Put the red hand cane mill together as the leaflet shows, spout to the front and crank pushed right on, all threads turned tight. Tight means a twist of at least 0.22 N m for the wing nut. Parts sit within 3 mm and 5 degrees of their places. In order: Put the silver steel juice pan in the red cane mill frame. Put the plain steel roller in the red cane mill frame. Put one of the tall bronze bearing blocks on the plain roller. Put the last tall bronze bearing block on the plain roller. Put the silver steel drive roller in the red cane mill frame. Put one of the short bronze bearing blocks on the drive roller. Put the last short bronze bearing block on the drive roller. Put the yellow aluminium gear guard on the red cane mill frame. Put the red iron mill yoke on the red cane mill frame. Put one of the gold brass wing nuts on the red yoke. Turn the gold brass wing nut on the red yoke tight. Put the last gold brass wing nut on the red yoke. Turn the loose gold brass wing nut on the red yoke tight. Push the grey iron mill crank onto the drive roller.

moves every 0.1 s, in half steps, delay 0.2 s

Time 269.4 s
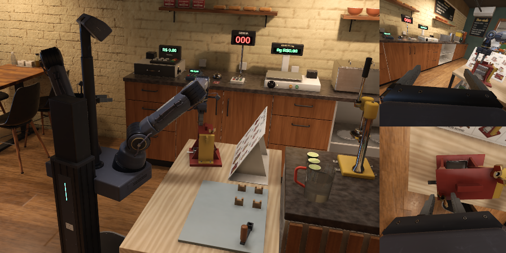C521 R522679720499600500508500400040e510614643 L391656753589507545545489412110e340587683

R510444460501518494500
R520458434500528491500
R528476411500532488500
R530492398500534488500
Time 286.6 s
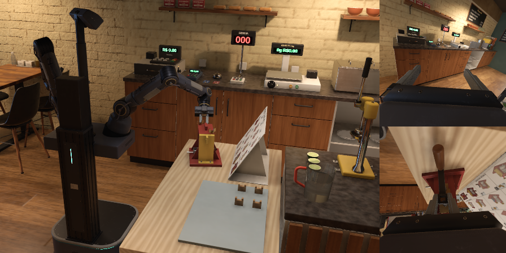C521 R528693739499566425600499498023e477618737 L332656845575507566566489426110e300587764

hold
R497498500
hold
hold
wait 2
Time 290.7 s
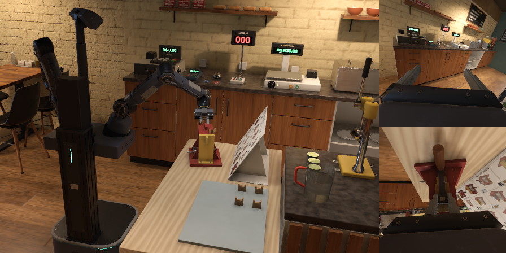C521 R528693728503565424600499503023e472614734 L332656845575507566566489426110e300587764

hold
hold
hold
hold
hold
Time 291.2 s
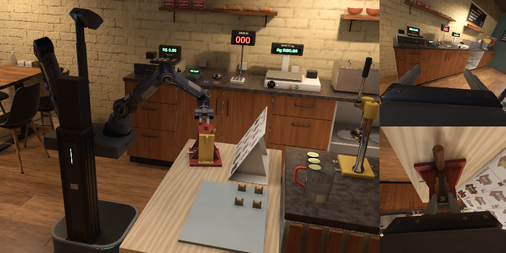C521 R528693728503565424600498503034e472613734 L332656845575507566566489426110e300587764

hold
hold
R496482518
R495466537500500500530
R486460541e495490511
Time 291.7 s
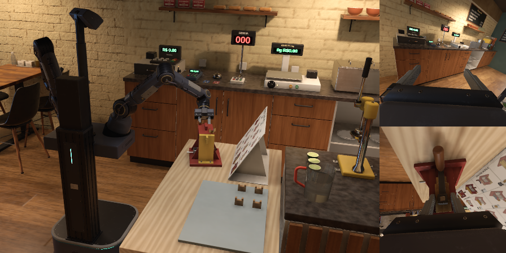C521 R528692728503565424600498502040e472613734 L332656845575507566566489426110e300587764

R473458535
R450452527
R430448522
R423450518
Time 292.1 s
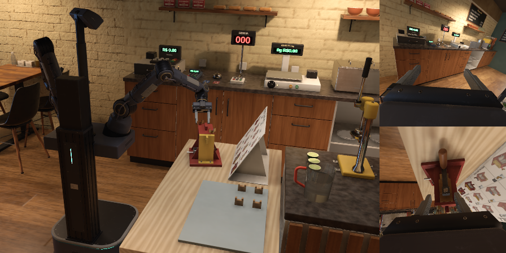C521 R524684736503565424600498503064e470610736 L332656845575507566566489426110e300587764

R430454516
R444462513
R459472508
R477486503
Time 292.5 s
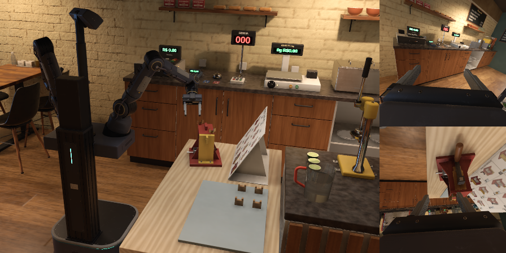C521 R510674740504565424600498503070e456599741 L332656845575507566566489426110e300587764

hold
hold
hold
hold
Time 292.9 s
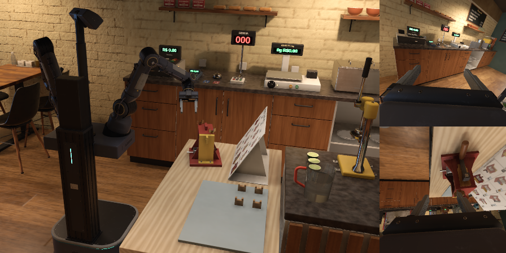C521 R505671741503565424600498503070e450595743 L332656845575507566566489426110e300587764

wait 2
R501500499
hold
R499498499
hold
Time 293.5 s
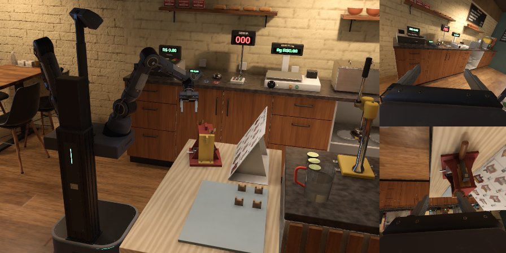C521 R506671741503565424600498503070e450595743 L332656845575507566566489426110e300587764

hold
hold
hold
hold
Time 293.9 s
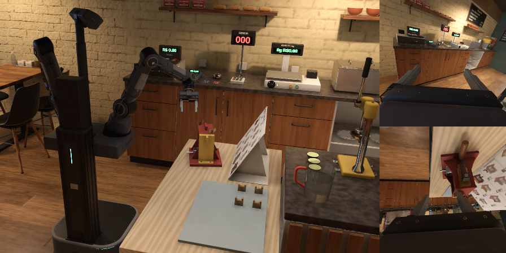C521 R506671741503565424600498503070e450595743 L332656845575507566566489426110e300587764

hold
hold
hold
hold
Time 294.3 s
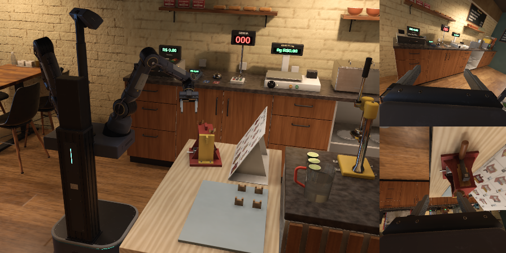C521 R506671741503565424600498503070e450595743 L332656845575507566566489426110e300587764

hold
hold
hold
hold
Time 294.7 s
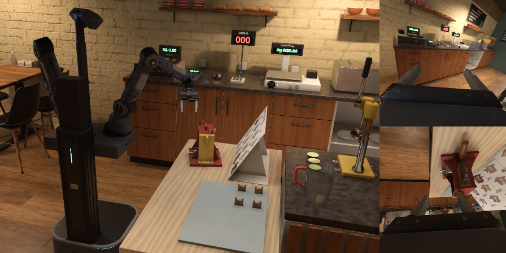C521 R506671741503565424600498503070e450595743 L332656845575507566566489426110e300587764

done
